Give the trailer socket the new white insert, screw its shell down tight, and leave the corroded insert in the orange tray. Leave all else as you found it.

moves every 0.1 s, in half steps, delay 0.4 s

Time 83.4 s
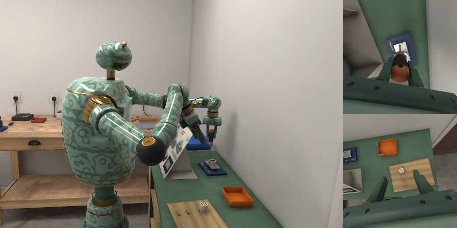C513 R534589516547588512525500403062e488578451 L567628653500600499598500480033e498577668

L499494499500592500500
L500500500500608500500
L500500500499610501500
L497498500501610501500
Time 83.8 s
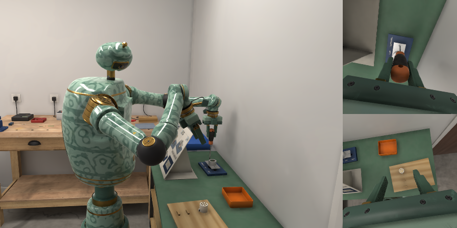C513 R534589516547588512525500403062e488578451 L567626653500600499599500512033e497576669

L497498500501612501500e501516490
L499500501500612500500
L500500500500612500500
L500498500501610501500
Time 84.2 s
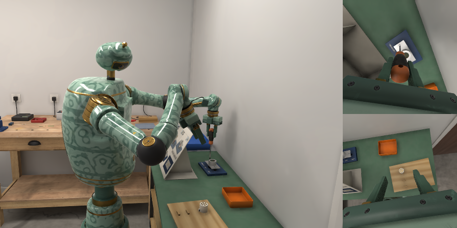C513 R534589517547588512525500403062e488578451 L567626653500600499583499444033e498577668

L500498500501610501500
L500498500500610500500
L499500499500612500500
L499500499500612500500
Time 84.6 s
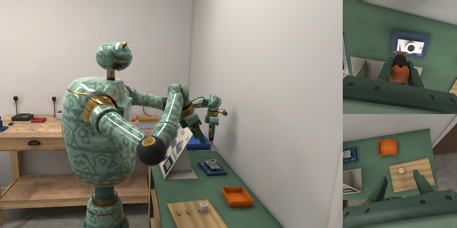C513 R534589517547588512525500403062e488578451 L567626653500600499501499400033e498580666

L500498500500610500500
L500498500500610500500
L500498500500612500500
L499498499501610499500
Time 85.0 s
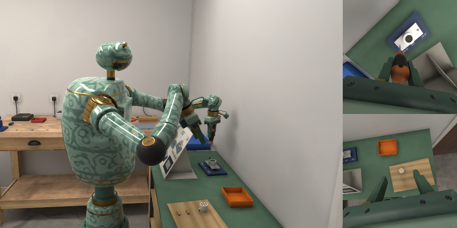C513 R534589517547588512525500403062e488578451 L567626653499600500425499434033e498582665

L499500499501610499500
L499500499500612500500
L499498499500612500500
L500498500500610500500
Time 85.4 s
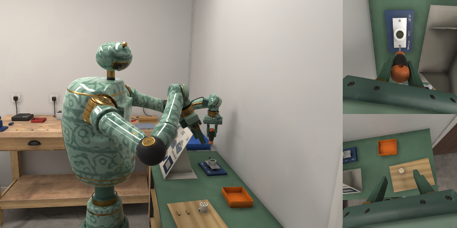C513 R534589517547588512525500403062e488578451 L568626654500600500400500503033e498584664

L499500501500602500500
L499506501500564500500
L499512499
hold
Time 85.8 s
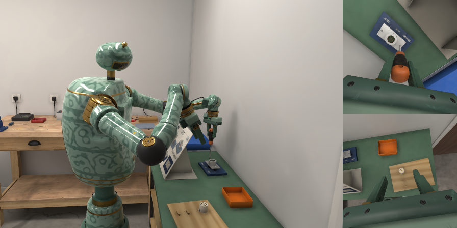C513 R534589517547588512525500403062e488578451 L568626653501600500436500577033e498586663

L499504499500500500500
hold
hold
L499502499500452500500
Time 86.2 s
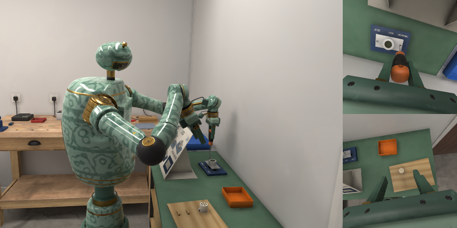C513 R534589517547588512525500403062e488578451 L567628653501600500481500598033e498587662

L499502499499404499500
L499502499499388499500
L500502500497388500500
L500502500497388500500
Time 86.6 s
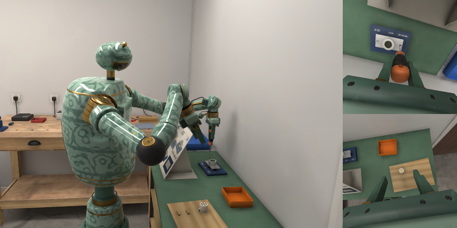C513 R534589516547588512525500403062e488578451 L567628653501600501476500597033e498587662

L499502499497388500500e501498499
L499502499499388499500
L499502499499386499500
L500502500497386500500
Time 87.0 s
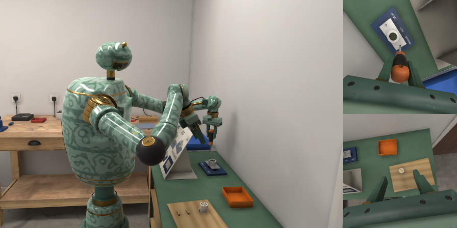C513 R534589517547588512525500403062e488578451 L568628654501600501412500547033e498586663

L501502499497388500500
L500502497499386499500
L499502499499386499500
L500502500497388497500
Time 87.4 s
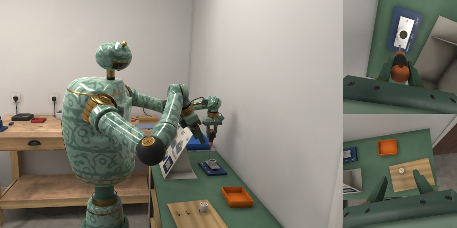C513 R534589516547588512525500403062e488578451 L567628654500600502403500475033e498585663

L500502500499386499500
L500502500499386499500
L499502501499388499500
L500502500499388499500
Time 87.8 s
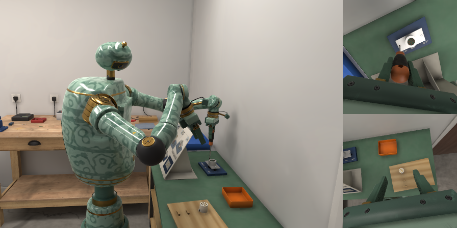C513 R534589516547588512525500403062e488578451 L567628654499600501465500406033e498583664

L500502500499388499500
L500502500499386499500
L499502499500388497500
L499500499500388497500
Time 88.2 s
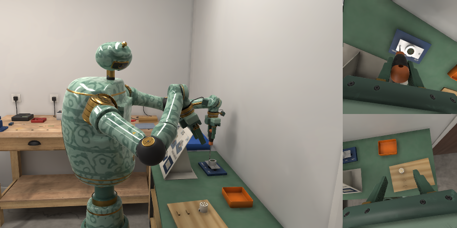C513 R534589516547588512525500403062e488578451 L567628654499600500538500407033e498581666

L500496500499394499500
L500492500499434499500
L500488500499486499500
L499490499500546497500
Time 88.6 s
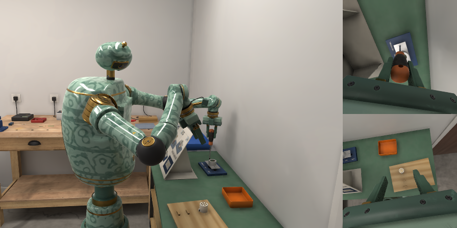C513 R534589516547588512525500403062e488578451 L567628653500600500598500478033e498579667

L499494499500592500500
L499498501501608501500
L500500500501610501500
L499500501501610501500
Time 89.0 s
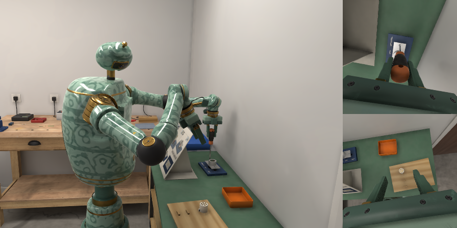C513 R534589517547588512525500403062e488578451 L567627653500600499599500516033e497577668

L497498500500610500500
L499498499500612500500
L500500500501610501500e501516487
L500500500501612501500
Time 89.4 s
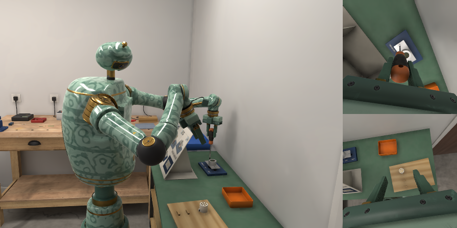C513 R534589517547588512525500403062e488578451 L567626653500600499576500435032e498579667

L500498500500612500500
L500498500500612500500
L499498501500610500500
L500498500500610500500
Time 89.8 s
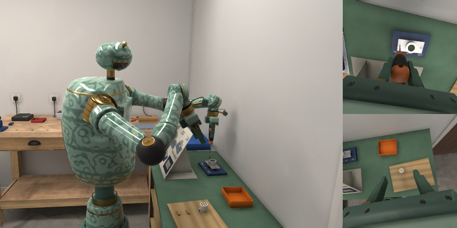C513 R534589517547588512525500403062e488578451 L567626654499600500501500400032e498581665

L499500499501612501500
L499500499503612500500
L500498500500612500500
L500498500500612500500
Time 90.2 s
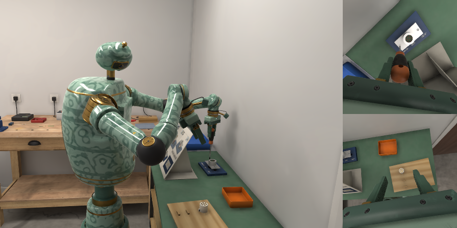C513 R534589517547588512525500403062e488578451 L567626654499600500425499434032e498583664

L499500499500610500500
L499498499500610500500
L500498500500610500500
L500498500500612500500
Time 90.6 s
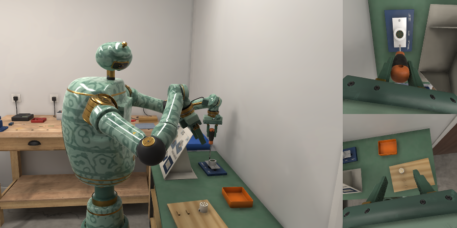C513 R534589516547588512525500403062e488578451 L568626654500600501400500503032e498585663

L499500499500604500500
L499506499500564500500
L499512499500522500500
hold
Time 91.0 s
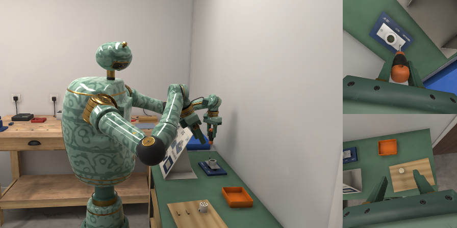C513 R534589517547588512525500403062e488578451 L568626653501600501445500584032e498586662

L500502500
L500502500
hold
L500502500499490499500
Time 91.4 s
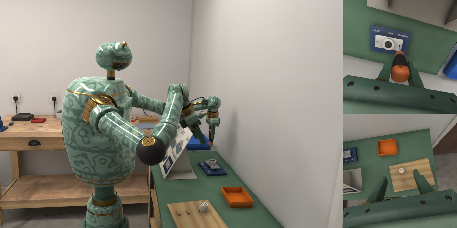C513 R534589517547588512525500403062e488578451 L567628653501600501483499598033e498588661

L499502499499452499500
L499502499499410499500
L499502499499390499500
L499502499499386499500e500500500
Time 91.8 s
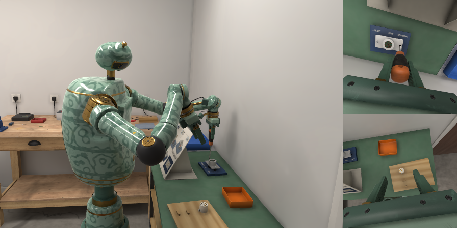C513 R534589516547588512525500403062e488578451 L568628653501600501482499598032e498588661

L500502500499388499500
L500502500497388500500
L500502500499386499500
L500502497499386499500
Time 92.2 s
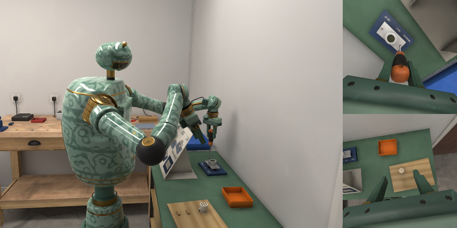C513 R534589517547588512525500403062e488578451 L567627653501600501425500566033e498587662

L500502500499386499500
L500502500499388499500
L500502500499388499500
L500502500499388499500
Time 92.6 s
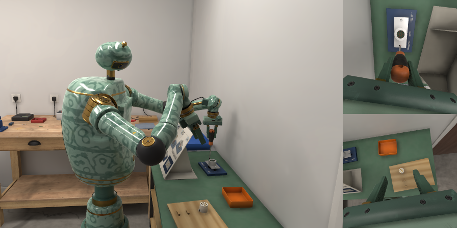C513 R534589517547588512525500403062e488578451 L567627654500600501400500497033e498586662

L500502500497386497500
L500502500499388499500
L500502500499386499500
L500502500499386499500
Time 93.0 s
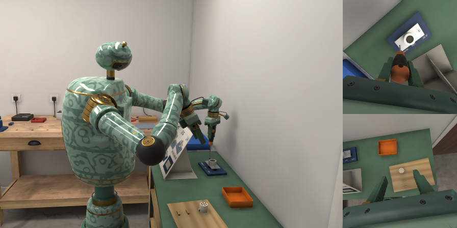C513 R534589516547588512525500403062e488578451 L567627654499600501437500423033e498584663

L499502499500386497500
L499502499500388497500
L500502500499388499500
L500502500499386499500
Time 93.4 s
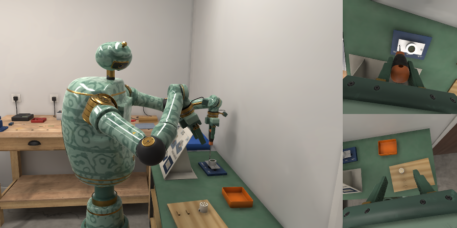C513 R534589516547588512525500403062e488578451 L567627654499600500517500401032e498582664

L500500500499386499500e496500507
L499498499499394499500
L499492499500434497500
L499488499499486499500
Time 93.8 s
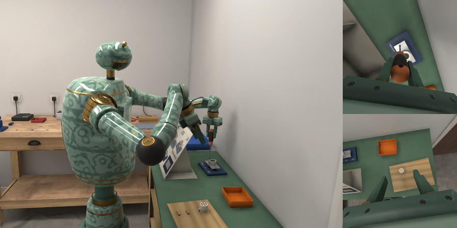C513 R534589516547588512525500403062e488578451 L567627653499600499585500448032e498580666

L500490500499544499500
L500496500500590500500
L500498500501608501500
L497500500501610501500
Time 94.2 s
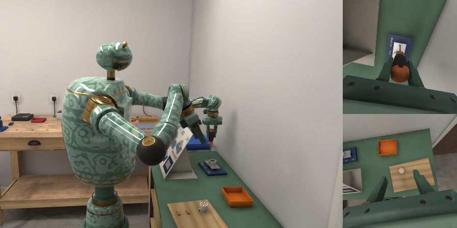C513 R534589517547588512525500403062e488578451 L567627653500600499599500517032e498579667

L497500500500610500500
L499498501500612500500
L499498501500612500500
L500498500501610501500
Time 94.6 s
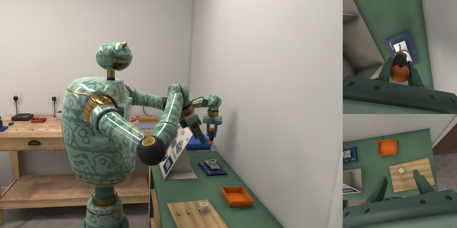C513 R534589517547588512525500403062e488578451 L568626653500600499588500452032e498580666

L500500500501610501500
L500498500500612500500
L500498500500612500500
L500498500500612500500
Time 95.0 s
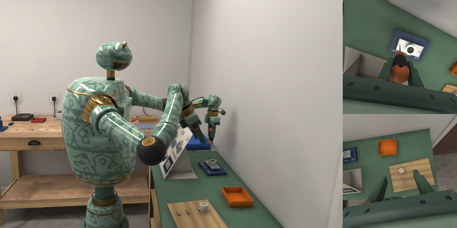C513 R534589517547588512525500403062e488578451 L567626654499600499522499402032e498582665

L499500499500610500500
L499500499501612499500
L500498500501612499500
L500498500500610500500e500512489
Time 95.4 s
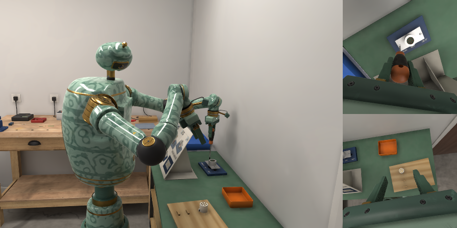C513 R534589517547588512525500403062e488578451 L567626654499600500440499420032e498583664

L499498499501610501500
L499500499501612501500
L500498500500612500500
L500498500500612500500
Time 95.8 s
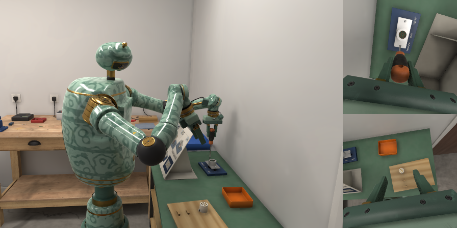C513 R534589517547588512525500403062e488578451 L568626654500600501400500493032e498585663

L499500499500612500500
L497500500500604500500
L500506500500562500500
L500510500500520500500
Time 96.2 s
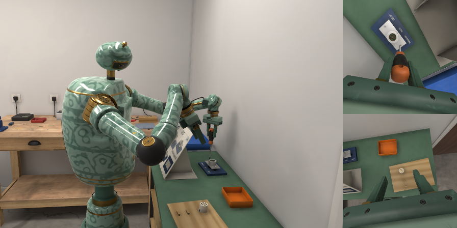C513 R534589517547588512525500403062e488578451 L568626653501600501429500570032e498587661

L499508499
L499502499499500499500
hold
hold
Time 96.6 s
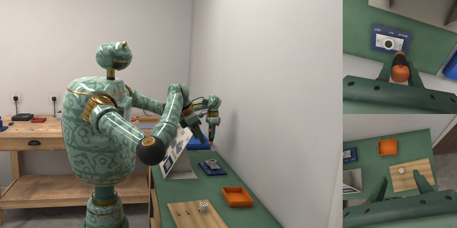C513 R534589517547588512525500403062e488578451 L568627653501600500481500598033e498588660

L499502499499452499500
L499502499499404499500
L499502499499388499500
L499502499497386500500
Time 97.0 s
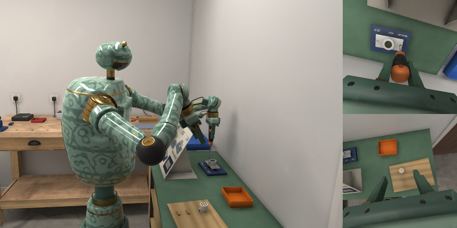C513 R534589517547588512525500403062e488578451 L567627654501600500482500598032e498589660

L500502497497386500500e503498497
L500502497497386500500
L500502497497386500500
L500502500497384500500
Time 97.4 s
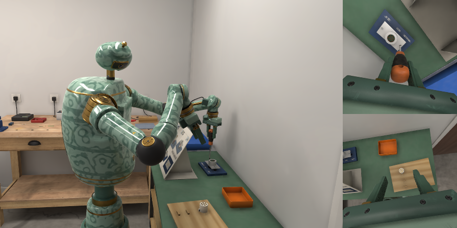C513 R534589517547588512525500403062e488578451 L567627654501600501425500566032e498588661

L500502500499386499500
L499502499499386499500
L500502500499384499500
L500502500499386499500
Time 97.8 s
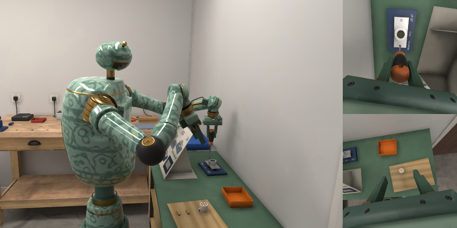C513 R534589516547588512525500403062e488578451 L567627653500600502401500485032e498587661

L500502500499386499500
L500502500499386499500
L500502500497384497500
L499502499499384499500
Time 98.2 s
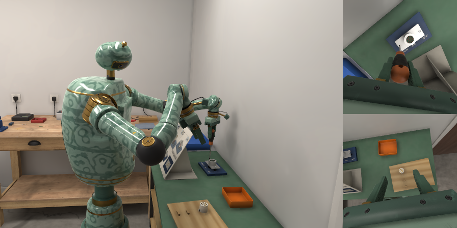C513 R534589516547588512525500403062e488578451 L567627654499600501438500421032e499585662

L499502499499386499500
L500502500499386499500
L500502500499386499500e496502507
L500502500499386499500
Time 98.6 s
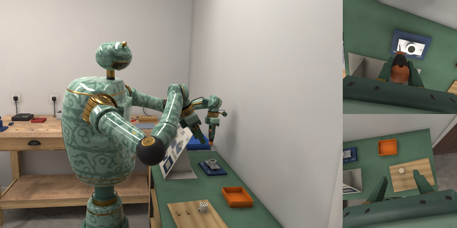C513 R534589516547588512525500403062e488578451 L567627654499600500520500402032e498583663

L499500499499386499500
L499498499499394499500
L499498499499434499500
hold
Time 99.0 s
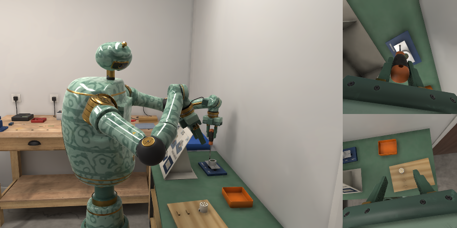C513 R534589517547588512525500403062e488578451 L567627654499600499588500452032e498582665

hold
hold
L501484499
L499468499
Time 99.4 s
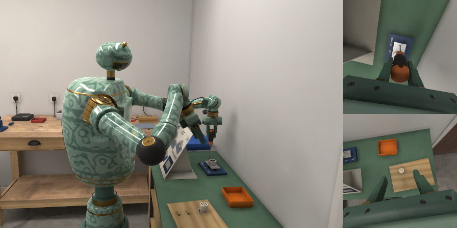C513 R534589517547588512525500403062e488578451 L567627654500600499598500522032e497581667

L493446499501504496500
L483428500501512493500
L467412499502526486500
L452404498505540477500
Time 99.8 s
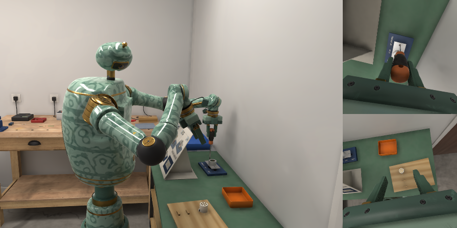C513 R534589517547588512525500403062e488578451 L568625653501600498598500522032e498580667

L436400497509554473500
L428398495512560470500
L426396493515562467500
L426396493519560468500
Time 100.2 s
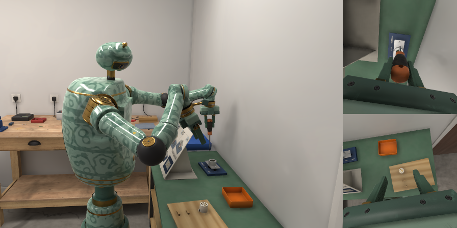C513 R534589517546588512525500403062e488578451 L563609653510599500599490508032e494575674

L423394493525560468500
L425394492529558467500
L429398493530554468500
L435408496530546471500
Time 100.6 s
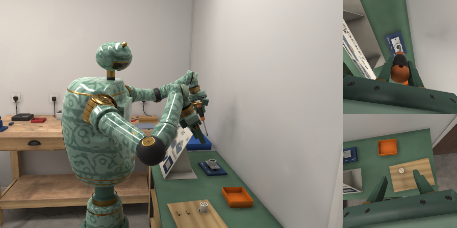C513 R534589517546588512525500403062e488578451 L547586651535594501587468462032e481569688

L452430496524536478500
L467454497515524487500
L484478499507512493500
hold
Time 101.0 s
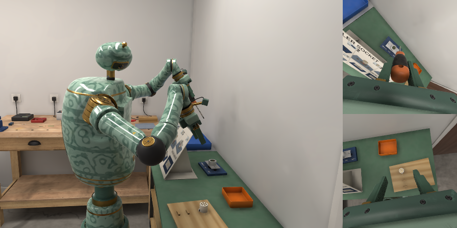C513 R534589517547588512525500403062e488578451 L533566649555584501558463427032e469562696

L500498500
hold
hold
B500500504
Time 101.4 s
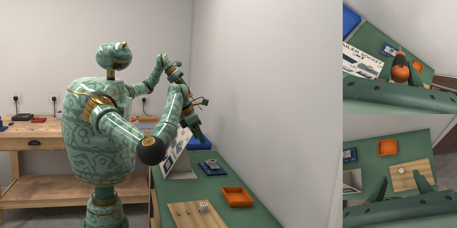C513 R534589517547588512525500403062e488578451 L525555648564576500538467414032e464558698

B499500510
B498501517
B498501525
B497501532
B496502539
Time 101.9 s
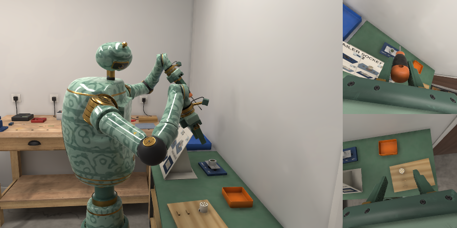C513 R535589517546588513526500403062e489578452 L525555649564576500539467414032e464558698

B496503545
B496503550
B495502557
B494502562
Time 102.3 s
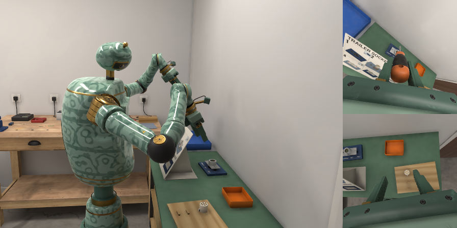C513 R537589528545588517534500406062e496578457 L516555658564576506546467418032e453558701

B493503566
B493504571
B493504574
B493503578
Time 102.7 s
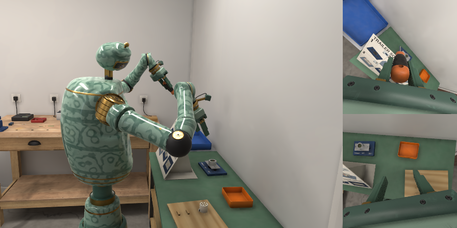C513 R540589545542588523547500412062e510578471 L501555671563576515557467425032e429558705

B492503579
B492504580
B492504581
B492503583
